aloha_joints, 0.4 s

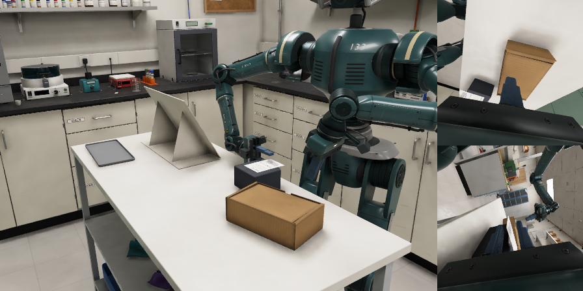R joints 44 71 -109 106 18 53 -73, 261 -161 79, 16 99 -1, 2 0 100, 28. L joints 66 46 -70 107 -95 80 -30, 447 131 161, 2 -34 -94, 100 6 0, 0. Torso joints 486. Base. Camera 1242 634 555, -65 -69 -32, -73 69 -3
[1.156, 0.805, -1.217, 1.862, -1.662, 1.395, -0.528, 0.00, 0.766, 1.241, -1.901, 1.851, 0.314, 0.924, -1.282, 0.26, 0.486, 0.000, 0.000, 0.000]

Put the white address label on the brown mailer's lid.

[1.157, 0.805, -1.217, 1.863, -1.663, 1.395, -0.527, 0.00, 0.766, 1.242, -1.901, 1.851, 0.314, 0.923, -1.282, 0.11, 0.486, 0.000, 0.000, 0.000]
